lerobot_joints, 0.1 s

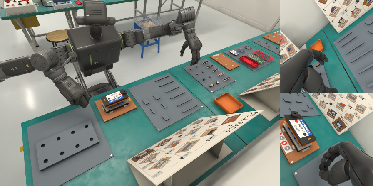R joints 142 66 -89 123 97 -76 34, 484 -212 92, 0 0 -100, 89 45 0, 17, tips 15 30 124, 24 63 125, 7 62 125, -10 42 56, -21 41 51. L joints 136 77 -74 107 89 -95 31, 503 388 148, 0 0 -100, -100 -1 0, 74, tips 15 -2 124, 24 -91 126, 7 -91 125, -10 -40 66, -21 -39 59. Torso joints 73. Base. Camera 960 -217 639, -55 37 -75, 50 86 5
{"right_j1.pos": 141.7, "right_j2.pos": 66.1, "right_j3.pos": -89.2, "right_j4.pos": 123.0, "right_j5.pos": 96.6, "right_j6.pos": -75.8, "right_j7.pos": 33.5, "right_grip.pos": 18, "right_thumb_x.pos": 15.3, "right_thumb_y.pos": 30.0, "right_thumb_z.pos": 124.4, "right_index_x.pos": 24.4, "right_index_y.pos": 62.5, "right_index_z.pos": 125.4, "right_middle_x.pos": 6.5, "right_middle_y.pos": 62.3, "right_middle_z.pos": 124.6, "right_ring_x.pos": -10.0, "right_ring_y.pos": 41.6, "right_ring_z.pos": 56.5, "right_little_x.pos": -21.5, "right_little_y.pos": 40.8, "right_little_z.pos": 51.2, "left_j1.pos": 136.3, "left_j2.pos": 76.5, "left_j3.pos": -74.2, "left_j4.pos": 107.2, "left_j5.pos": 88.6, "left_j6.pos": -94.7, "left_j7.pos": 30.6, "left_grip.pos": 77, "left_thumb_x.pos": 14.8, "left_thumb_y.pos": -2.2, "left_thumb_z.pos": 124.2, "left_index_x.pos": 23.8, "left_index_y.pos": -90.7, "left_index_z.pos": 125.5, "left_middle_x.pos": 6.5, "left_middle_y.pos": -90.9, "left_middle_z.pos": 125.2, "left_ring_x.pos": -9.9, "left_ring_y.pos": -40.1, "left_ring_z.pos": 65.9, "left_little_x.pos": -21.5, "left_little_y.pos": -38.7, "left_little_z.pos": 59.5, "t1.pos": 73.1, "forward.pos": 0.0, "left.pos": 0.0, "turn_left.pos": 0.0}

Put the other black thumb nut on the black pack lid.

{"right_j1.pos": 140.1, "right_j2.pos": 60.1, "right_j3.pos": -87.7, "right_j4.pos": 119.1, "right_j5.pos": 100.3, "right_j6.pos": -73.1, "right_j7.pos": 26.9, "right_grip.pos": 3, "right_thumb_x.pos": 17.7, "right_thumb_y.pos": 46.1, "right_thumb_z.pos": 119.4, "right_index_x.pos": 22.4, "right_index_y.pos": 53.0, "right_index_z.pos": 122.4, "right_middle_x.pos": 6.3, "right_middle_y.pos": 57.3, "right_middle_z.pos": 122.7, "right_ring_x.pos": -10.4, "right_ring_y.pos": 43.0, "right_ring_z.pos": 55.5, "right_little_x.pos": -21.4, "right_little_y.pos": 41.5, "right_little_z.pos": 51.0, "left_j1.pos": 136.3, "left_j2.pos": 76.5, "left_j3.pos": -74.2, "left_j4.pos": 107.1, "left_j5.pos": 88.6, "left_j6.pos": -94.8, "left_j7.pos": 30.6, "left_grip.pos": 77, "left_thumb_x.pos": 14.9, "left_thumb_y.pos": -2.3, "left_thumb_z.pos": 124.2, "left_index_x.pos": 23.8, "left_index_y.pos": -90.9, "left_index_z.pos": 125.5, "left_middle_x.pos": 6.4, "left_middle_y.pos": -90.4, "left_middle_z.pos": 125.2, "left_ring_x.pos": -9.9, "left_ring_y.pos": -40.2, "left_ring_z.pos": 65.9, "left_little_x.pos": -21.2, "left_little_y.pos": -38.6, "left_little_z.pos": 59.5, "t1.pos": 72.8, "forward.pos": 0.1, "left.pos": -0.1, "turn_left.pos": 0.0}
